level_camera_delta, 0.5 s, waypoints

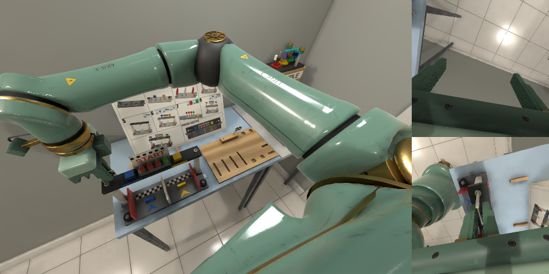R -248 342 182, 0 100 0, -44 0 90, 10. L -498 282 36, 0 100 0, -81 0 -58, 110. Base. Camera 531, 0 74 67, 100 0 0

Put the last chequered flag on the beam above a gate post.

R538433529500500500501 L500500500 B500500500
